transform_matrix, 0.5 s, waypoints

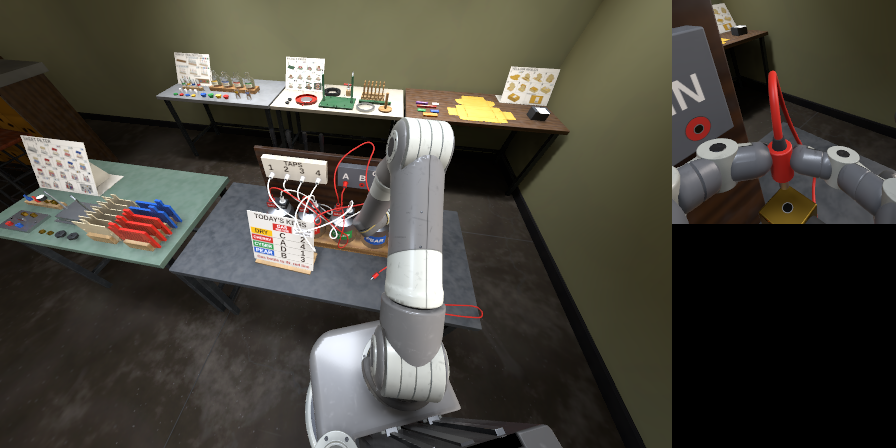R 582 -318 1060, 33 -92 -23, -94 -30 -15, 11, tips 0 -21 158, 30 94 177, 0 14 161, -30 94 177. Base. Camera 15 142 1728, 62 -12 -77, -19 -98 0
matrix: -0.066 -0.942 0.330 0.582 -0.263 -0.303 -0.916 -0.318 0.963 -0.147 -0.227 1.060; gripper: 0.011; thumb: 0.000 -0.021 0.158; index: 0.030 0.094 0.177; middle: 0.000 0.014 0.161; ring: -0.030 0.094 0.177
base: 0.000 0.000 0.000

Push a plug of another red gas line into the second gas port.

matrix: -0.069 -0.939 0.338 0.582 -0.231 -0.314 -0.921 -0.317 0.970 -0.141 -0.196 1.044; gripper: 0.000; thumb: 0.000 -0.013 0.155; index: 0.030 0.093 0.177; middle: 0.000 0.002 0.154; ring: -0.030 0.093 0.177
